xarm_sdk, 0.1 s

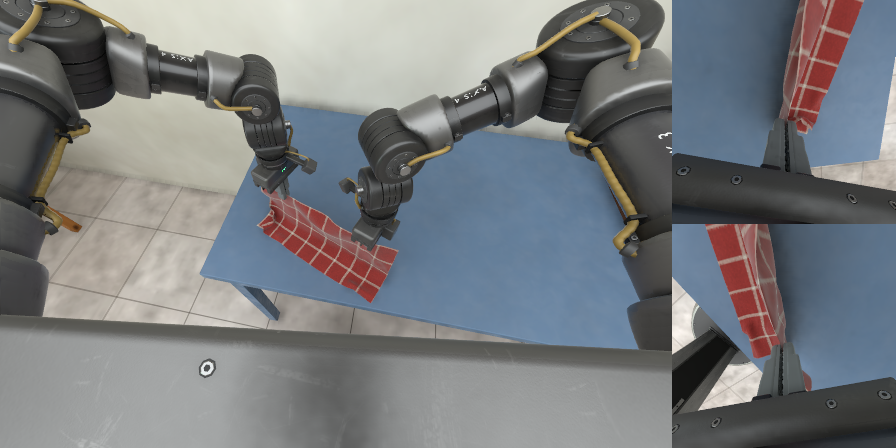R 397 -61 134, 0 0 -100, 86 -51 0, 2. L 524 158 134, 0 0 -100, -87 50 0, 2. Base. Head 3 60. Camera 117 3 696, 50 3 -87, 5 -100 0
right.set_servo_cartesian([396.9, -61.3, 133.9, -179.9, 0.0, 59.6])
right.set_gripper_position(15)
left.set_servo_cartesian([523.6, 158.1, 134.3, 179.8, 0.1, -120.1])
left.set_gripper_position(15)
base.move(0.0, 0.0, 0.0)
head.move(2.9, 60.1)

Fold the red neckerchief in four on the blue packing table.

right.set_servo_cartesian([407.3, -66.7, 123.8, -179.9, 0.0, 59.6])
right.set_gripper_position(21)
left.set_servo_cartesian([534.1, 151.7, 124.1, 180.0, 0.2, -120.1])
left.set_gripper_position(22)
base.move(-0.1, 0.0, 0.0)
